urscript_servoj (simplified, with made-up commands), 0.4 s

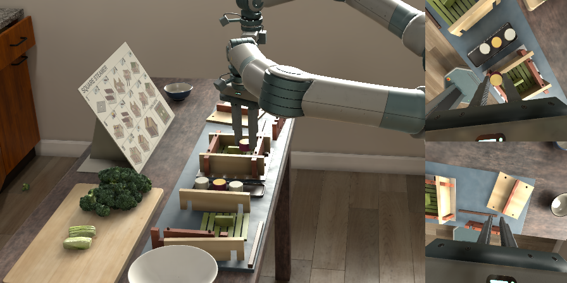R joints 115 42 -108 91 -72 89 46, 646 -286 164, 0 0 -100, 0 -100 0, 20. L joints 106 23 -100 95 105 -86 -47, 611 74 120, -1 0 -100, 90 -44 -1, 36. Torso joints 624. Base. Camera 303 1793 976, 20 -88 -44, -98 -20 -5
right: servoj([2.0008, 0.7339, -1.8839, 1.5844, -1.2630, 1.5499, 0.7959])
right: rq_move(215)
left: servoj([1.8556, 0.4060, -1.7398, 1.6572, 1.8282, -1.4993, -0.8125])
left: rq_move(182)
set_torso([0.624])
set_base([0.000, 0.000, 0.0000])

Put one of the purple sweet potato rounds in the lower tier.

right: servoj([2.0025, 0.7344, -1.8830, 1.5843, -1.2615, 1.5515, 0.7956])
left: servoj([1.8510, 0.2036, -1.7573, 1.4311, 1.8531, -1.4856, -0.4927])
left: rq_move(187)
set_torso([0.623])
set_base([0.000, 0.000, -0.0005])
